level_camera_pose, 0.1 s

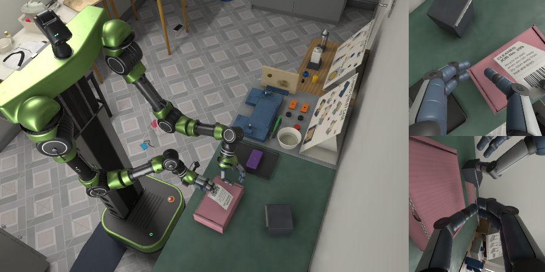R -69 1366 694, 86 31 -41, 28 -95 -13, 0, tips 0 -6 144, 12 6 146, -12 6 146. L 44 1369 735, 31 86 -41, -91 14 -39, 26, tips 0 22 145, 12 -21 147, -12 -21 147. Base. Camera 2323, -6 81 59, 100 7 0
R483841424586531459528405487000t500500500i500500500m500500500 L511842434531586459409514461026t500500500i500500500m500500500 B500500500

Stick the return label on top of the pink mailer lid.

R482846424585534460530406486000t500512494i500489495m500490496 L508844429528588461408513464026
